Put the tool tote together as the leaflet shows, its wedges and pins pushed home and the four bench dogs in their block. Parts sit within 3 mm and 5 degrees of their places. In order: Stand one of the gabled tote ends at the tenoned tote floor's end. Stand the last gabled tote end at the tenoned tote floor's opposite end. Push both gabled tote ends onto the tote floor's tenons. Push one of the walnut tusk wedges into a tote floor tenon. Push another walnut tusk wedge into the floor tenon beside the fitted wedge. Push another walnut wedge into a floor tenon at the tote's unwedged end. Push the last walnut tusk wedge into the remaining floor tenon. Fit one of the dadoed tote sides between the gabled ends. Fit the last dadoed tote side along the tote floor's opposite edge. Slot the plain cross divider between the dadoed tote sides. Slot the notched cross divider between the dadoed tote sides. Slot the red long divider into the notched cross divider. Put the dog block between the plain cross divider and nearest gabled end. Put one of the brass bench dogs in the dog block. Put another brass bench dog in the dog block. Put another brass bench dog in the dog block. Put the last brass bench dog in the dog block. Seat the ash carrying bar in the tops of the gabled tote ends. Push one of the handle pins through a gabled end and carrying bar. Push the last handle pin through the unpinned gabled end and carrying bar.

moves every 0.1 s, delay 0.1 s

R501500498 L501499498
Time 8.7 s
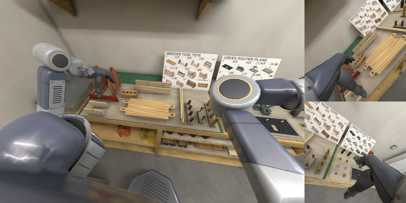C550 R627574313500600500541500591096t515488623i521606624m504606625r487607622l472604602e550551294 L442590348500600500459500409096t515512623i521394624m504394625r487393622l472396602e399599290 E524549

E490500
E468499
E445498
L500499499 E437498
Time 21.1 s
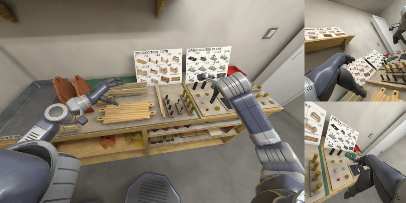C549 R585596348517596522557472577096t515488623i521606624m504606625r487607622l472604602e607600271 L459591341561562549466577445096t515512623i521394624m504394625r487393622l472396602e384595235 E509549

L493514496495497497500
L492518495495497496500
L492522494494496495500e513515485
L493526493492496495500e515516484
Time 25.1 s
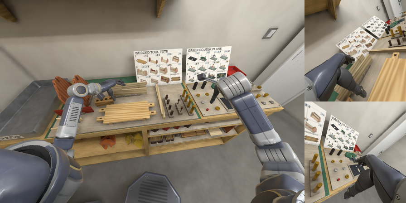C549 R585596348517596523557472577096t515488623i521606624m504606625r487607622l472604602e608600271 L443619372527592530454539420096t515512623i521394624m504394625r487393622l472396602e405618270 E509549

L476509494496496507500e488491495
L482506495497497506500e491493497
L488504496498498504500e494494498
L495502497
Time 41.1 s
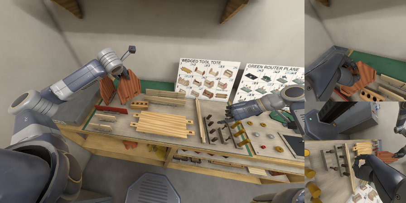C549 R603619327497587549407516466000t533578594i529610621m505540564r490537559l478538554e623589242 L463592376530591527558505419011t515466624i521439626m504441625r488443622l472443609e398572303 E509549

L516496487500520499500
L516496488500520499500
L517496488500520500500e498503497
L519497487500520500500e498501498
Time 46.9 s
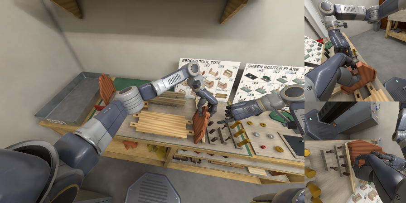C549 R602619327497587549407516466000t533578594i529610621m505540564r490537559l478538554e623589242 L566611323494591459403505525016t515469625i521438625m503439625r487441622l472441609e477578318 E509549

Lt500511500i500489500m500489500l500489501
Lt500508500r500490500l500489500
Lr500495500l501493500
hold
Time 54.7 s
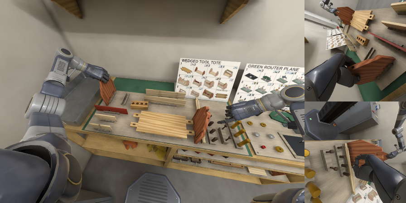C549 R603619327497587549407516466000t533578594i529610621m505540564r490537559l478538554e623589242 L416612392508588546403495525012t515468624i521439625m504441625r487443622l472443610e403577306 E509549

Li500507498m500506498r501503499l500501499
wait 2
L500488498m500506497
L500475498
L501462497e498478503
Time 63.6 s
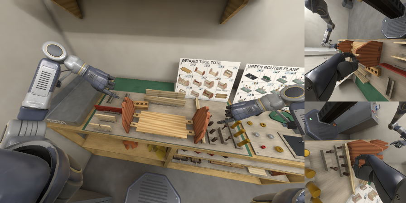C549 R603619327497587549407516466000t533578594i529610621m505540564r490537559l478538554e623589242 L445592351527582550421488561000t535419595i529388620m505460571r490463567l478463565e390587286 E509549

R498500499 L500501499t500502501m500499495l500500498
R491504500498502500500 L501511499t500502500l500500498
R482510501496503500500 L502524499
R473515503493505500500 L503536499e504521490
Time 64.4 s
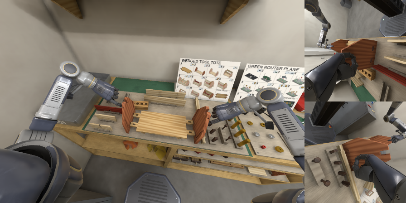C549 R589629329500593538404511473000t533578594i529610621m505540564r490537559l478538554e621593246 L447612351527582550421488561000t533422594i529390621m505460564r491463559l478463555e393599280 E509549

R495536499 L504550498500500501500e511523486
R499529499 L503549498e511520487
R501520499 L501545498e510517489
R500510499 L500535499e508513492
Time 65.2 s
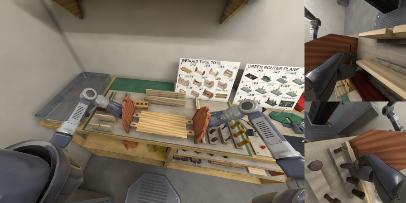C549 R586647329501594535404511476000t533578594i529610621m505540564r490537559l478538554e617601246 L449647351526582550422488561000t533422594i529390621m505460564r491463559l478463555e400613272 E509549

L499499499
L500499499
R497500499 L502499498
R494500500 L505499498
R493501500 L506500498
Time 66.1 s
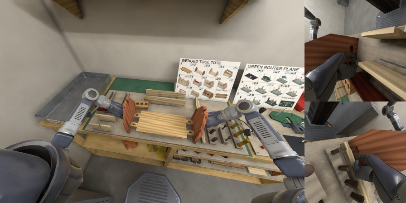C549 R583648329501594535404511475000t533578594i529609622m505540564r490537559l478538554e617601247 L452647350526582550422488561000t533422594i529391621m505460564r491463559l478463555e401614272 E509549

Li499498500
hold
hold
Li500498499
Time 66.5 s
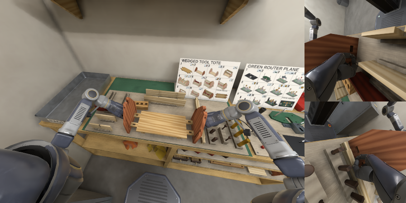C549 R583648329501594535404511475000t533578594i528609621m505540564r490537559l478538554e617601246 L452647350526582550422487561000t533422594i529390622m505460564r491463559l478463555e401614272 E509549

Ri500502499
L501499499
R495499500 L505499498
R489499501 L510499497
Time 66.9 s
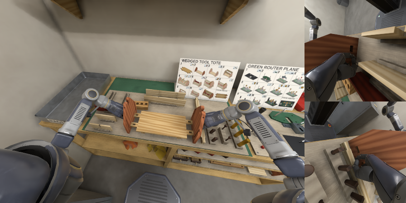C549 R583648329501594535404511475000t533578594i528610621m505540564r490537559l478538554e617601246 L452647350526582550422488561000t533422594i529390621m505460564r491463559l478463555e401614272 E509549

R486500501i500501500 L513500497
R486500501 L513500497
R486499501i500502500 L513499497
R486499501 L513499497
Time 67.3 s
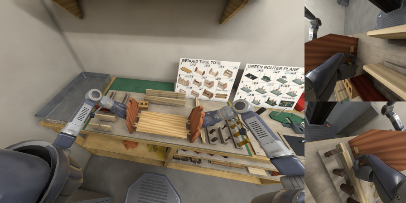C549 R578648330501594535404511475000t533578594i529610621m505540564r490537559l478538554e616602248 L457647349526583550422487561000t533422594i529390621m505460564r491463559l478463555e402615272 E509549

R488500501 L512500497
R490500501i500502499 L510500497
Ri500503499 L506500498
R498499499i500503499 Li499498499
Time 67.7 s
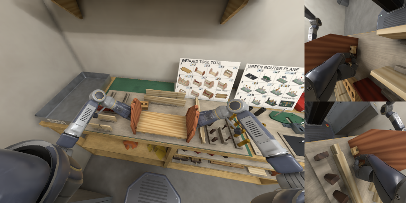C549 R573648331501594535404511476000t533578594i529610622m505540564r490537559l478538554e615603250 L462647349526583550422487561000t533422594i529390621m505460564r491463559l478463555e404616273 E509549

Ri499503499
Ri499504498
L500499500i499496499
R506495498 L494495500i498496499
R514489497 L487489501e492493500
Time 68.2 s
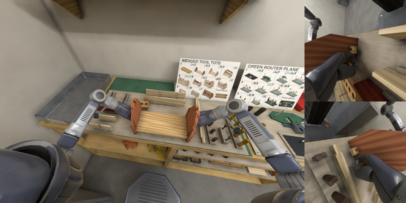C549 R572648331501594535404511475000t533578594i529608622m505540564r490537559l478538554e615603250 L462647349526583550422487561000t533422594i529391622m505460564r491463559l478463555e404616273 E509549

R515476496i500501499e509487498 L487477501i499499499e489488504
R510463497i500498501e511481502 L492464500i501502500e489485510
R507455498e511479506 L496455500e490482514
R505453499i500498501e509479508 L497451500i501501501e490479516
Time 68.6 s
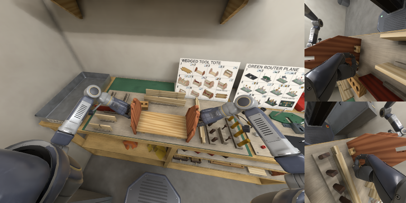C549 R577638330501593536404511475000t533578594i529612620m505540564r490537559l478538554e618598249 L458637349526582550422488561000t533422594i528389621m505460564r491463559l478463555e400612275 E509549

R504461499e507481507 L498449500e490477517
R503472498 L498449499e490475517
R502484498 L498449499e491474518
R500494499 L497449499e493473518
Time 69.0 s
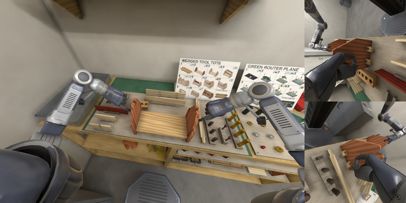C549 R579621330501593536404511476000t533578594i529610621m505540564r490537559l478538554e621590251 L457615349526582550422487561000t533422594i529390621m505460564r491463559l478463555e395602282 E509549

L497451500e495473517
L497454500e496472516
L498463499e497476512
L499473499e498483508
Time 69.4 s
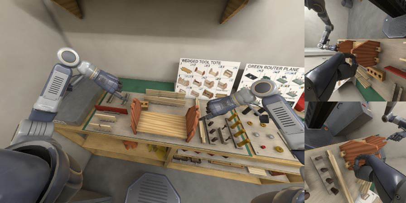C549 R579619330501594535404511476000t533578594i529610621m505540564r490537559l478538554e622590252 L456593349526582550422488561000t533422594i529390622m505460564r491463559l478463555e392589289 E509549

L500485499
hold
hold
hold
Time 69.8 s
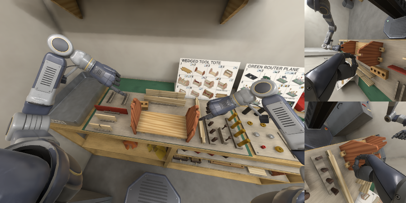C549 R579619330501594535404511476000t533578594i529610621m505540564r490537559l478538554e622590252 L456586349526582550422488561000t533422594i529390622m505460564r491463559l478463555e392584292 E509549

L499500499
hold
B500496501
B499487503
B498476505
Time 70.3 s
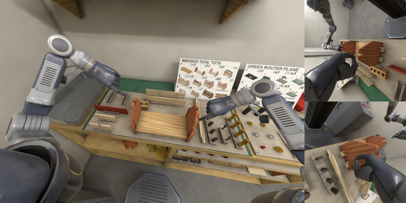C549 R580619330502594535404511476000t533578594i529610621m505540564r490537559l478538554e622590251 L456586349526582550421488561000t533422594i529390622m505460564r491463559l478463555e392584292 E509549

B497466507
B496457509
B496450511
B496444513
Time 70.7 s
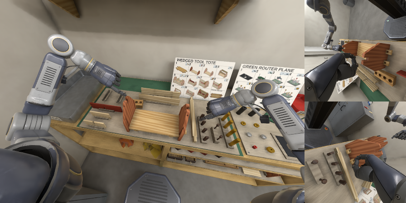C549 R580619330502594535404511476000t533578594i529610621m505540564r490537559l478538554e620590251 L456586349526582550422488561000t533422594i529390622m505460564r491463559l478463555e390584293 E509549

B495439514
B495436514
B495435514
B495435514
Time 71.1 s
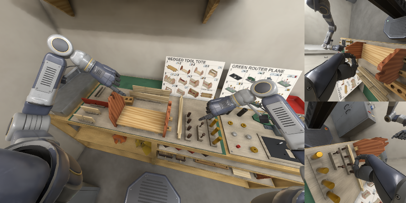C549 R580619330502594535404511476000t533578594i529610621m505540564r490537559l478538554e619590252 L455586349526582550422488561000t533422594i529390622m505460564r491463559l478463555e389584293 E509549

B495438513
B496443512
B496449511
B496456510
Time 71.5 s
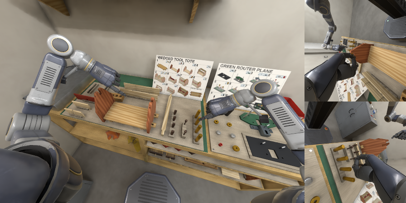C549 R579620330501593536404510476000t533578594i529610621m505540564r490537559l478538554e618590252 L455586350526582550422487561000t533422594i529390622m505460564r491463559l478463555e388584293 E509549

B497465508
B498474506
B499485503
hold
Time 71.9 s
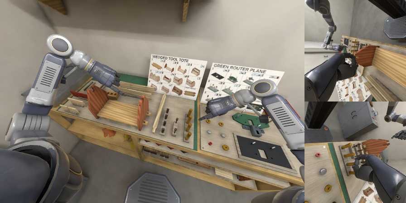C549 R579620330501593535404510476000t533578594i529610621m505540564r490537559l478538554e620590252 L455586350526582550422487561000t533422594i529390622m505460564r491463559l478463555e390584292 E509549

hold
hold
hold
hold
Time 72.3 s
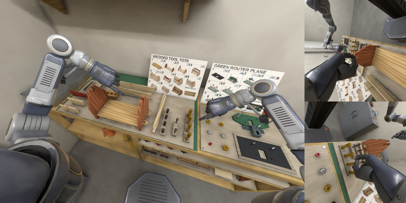C549 R580619330502594535404511475000t533578594i529610621m505540564r490537559l478538554e622590251 L455586349526582550421488561000t533422594i529390622m505460564r491463559l478463555e393584291 E509549

hold
Rt500497504i499500500
Rt498479520i495499501m500501502r500501501
Rt492450531i490497502m501501505l500500502
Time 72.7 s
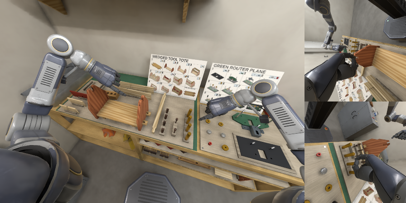C549 R579620330501593535404511476000t533577597i528610621m505540564r490537559l478538554e621590252 L455586349526582550422488561000t533422594i529390622m505460564r491463559l478463555e392584292 E509549

Rt486426525i491496502m501502509r500501505l500500503
Rt486436511i492497501r500501504l501500502
Rt489455499m500502505l500501504
Rt494478496r500502504l500501503
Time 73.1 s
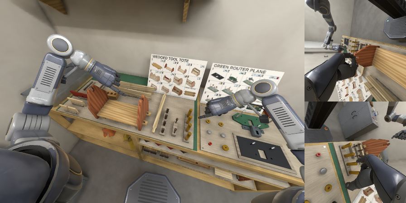C549 R579619330501594535404511476056t519503626i517606623m506542572r490539563l479538557e622590252 L455586349526582550422488561000t533422594i529390622m505460564r491463559l478463555e392584292 E509549

hold
Rt499496499m500501501
R499499499t499507501i499490502
R496500501499504501500t500517501i500481502
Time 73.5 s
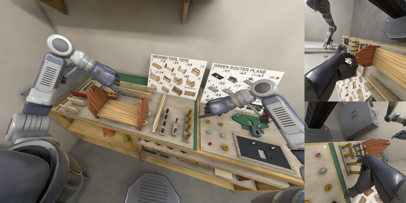C549 R579619330501594535404511476072t515488623i515606623m506543574r490540566l478539560e622590252 L455586349526582550422488561000t533422594i529390622m505460564r491463559l478463555e392584292 E509549

R492502503499509503500t500515501
R488503504498513505500t500511500i500487500
R486503505497516506500t500513500i500488500
R485503506497517506500t500514500i500488500
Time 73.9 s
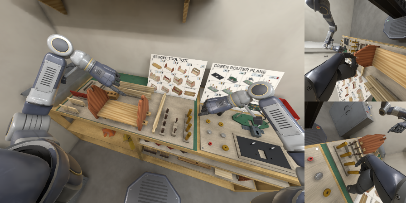C549 R575621332501595532401505490044t515506624i515585625m506544574r490540566l478539560e621592251 L455586349526582550422488561000t533422594i529390622m505460564r491463559l478463555e392584292 E509549

R485503506497516506500t500512500i500488500e497507499
R485503506497516506500t500510500i500488500e497506499
R486504506498517505500t500509500i500490500e496508499
R485504506498517506500t500509500i500495500e496509499
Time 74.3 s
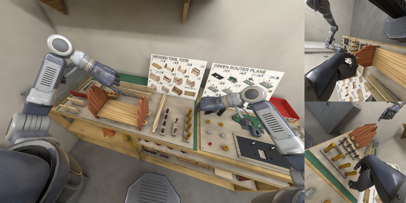C549 R569622335501596527401496516021t515521625i515570626m506544574r490540566l478539560e619595251 L455586349526582550422488561000t533422594i529390622m505460564r491463559l478463555e392584291 E509549

R485503506497517506500t500502499i500495499r500500499
R486503506497517506500t501515496i502482495m500500498r500500498l501501498
R486503506498517506500t500503499i500497499m500500499r499500500l501500500
R486503506498517506500t501513497i501490497m500500498r500500498l501500499
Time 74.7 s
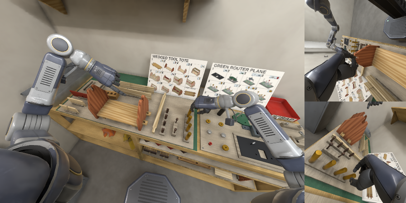C549 R563624338499597523409489541004t515532623i516557623m506544573r490540565l479539559e617599251 L455586349526582550422488561000t533422594i529390622m505460564r491463559l478463555e392584292 E509549

R485504505497516506500t499495502i498510503m500500501r500500501l500500501
R485504505497516506500
R485503506497517506500l500500501
R486503506497517505500e495505505
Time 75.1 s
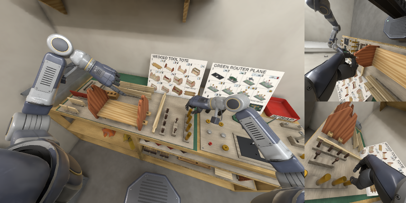C549 R556626340495598519424484563009t515530624i515564625m506544574r490540566l479539559e615603251 L455586349526582550422488561000t533422594i529390622m505460564r491463559l478463555e392584292 E509549

R486504506498517505500i500501500e494505505
R486503506498517506500
R485503505497517506500
R486504506497517506500
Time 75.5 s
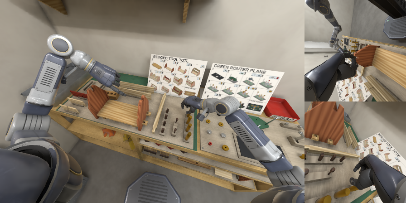C549 R550628343491598516444481581011t515528624i515565626m506544574r490540566l479539560e612606253 L455586349526582550422488561000t533422594i529390622m505460564r491463559l478463555e392584292 E509549

R486504506497517506500
R486504506497517506500
R486503505497517506500
R486503505497517506500
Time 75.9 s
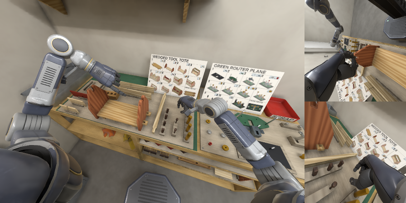C549 R543630346486598514469482593011t515528624i515565626m506544574r490540566l479539560e606611257 L455586349526582550422488561000t533422594i529390622m505460564r491463559l478463555e392584291 E509549

R486504505497517505500
R486504506498517505500e484507513
R486504506498517506500e484506514
R486504505497517506500
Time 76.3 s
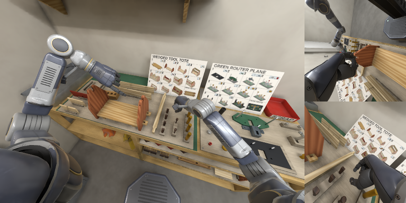C549 R537631349482597515495484599011t515528624i515565626m506544574r490540566l479539560e599616262 L455586349526582550422488561000t533422594i529390622m505460564r491463559l478463555e392584291 E509549

R486504505497517506500
R486503505497517505500
R487503505497516505500
R490503504498512504500
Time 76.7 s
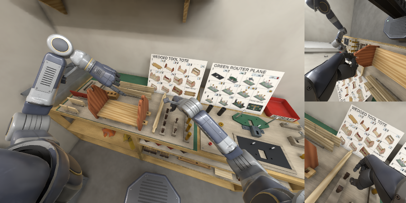C549 R530633352477596515522490597011t515528624i515565626m506544574r490540566l479539560e591618268 L455586349526582550422488561000t533422594i529390622m505460564r491463559l478463555e392584292 E509549

R493502502499509503500
R497500501500505502500
hold
hold
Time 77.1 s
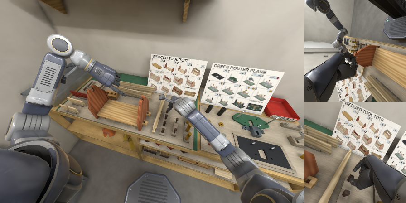C549 R527634353475595516533493594011t515528624i515565626m506544574r490540566l479539560e586619271 L455586349526582550422488561000t533422594i529390622m505460564r491463559l478463555e392584291 E509549

hold
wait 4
R502507498
R502513498
R501515498e500503494
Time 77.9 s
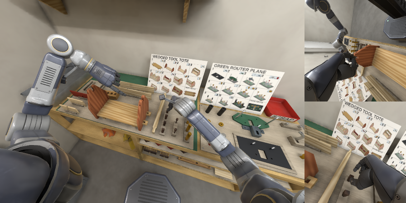C549 R528635353475595516533493594011t515528624i515565626m506544574r490540566l479539560e586619271 L455586349526582550422488561000t533422594i529390622m505460564r491463559l478463555e392584291 E509549

R500512498
R501507498
R501502499
hold
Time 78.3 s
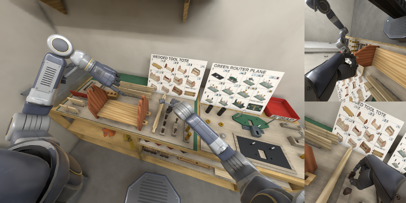C549 R528640353475595516533493594011t515528624i515565626m506544574r490540566l479539560e586621268 L455586349526582550422488561000t533422594i529390622m505460564r491463559l478463555e392584291 E509549

Rt500505500i500495500
hold
Rt500505500i500494500
Rt501505500i501494500
